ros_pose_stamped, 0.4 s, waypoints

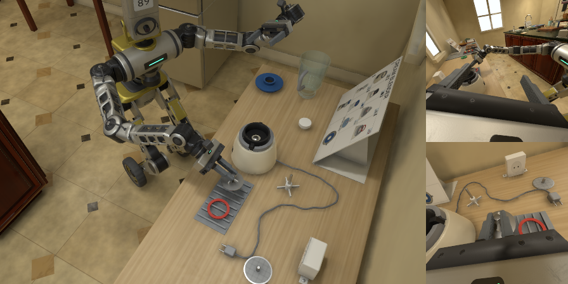R 747 -144 111, 81 32 -50, 36 -93 0, 15. L 463 260 293, 7 -99 -12, -92 -1 -39, 110. Base. Camera 1195 -595 1047, -49 41 -77, 65 76 -1
right_pose: {position: {x: 0.7467, y: -0.1438, z: 0.1113}, orientation: {x: -0.851, y: -0.160, z: -0.492, w: 0.093}}
right_gripper: {position: 0.0148}
left_pose: {position: {x: 0.4635, y: 0.2602, z: 0.2932}, orientation: {x: 0.435, y: -0.610, z: 0.564, w: 0.347}}
left_gripper: {position: 0.1100}
base: {forward: 0.0000, left: 0.0000, turn_left: 0.000}

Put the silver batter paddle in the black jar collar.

right_pose: {position: {x: 0.7208, y: -0.0625, z: 0.2193}, orientation: {x: -0.851, y: -0.160, z: -0.492, w: 0.093}}
right_gripper: {position: 0.0062}
left_pose: {position: {x: 0.4629, y: 0.2606, z: 0.2935}, orientation: {x: 0.435, y: -0.610, z: 0.564, w: 0.347}}
base: {forward: 0.0000, left: 0.0001, turn_left: 0.000}
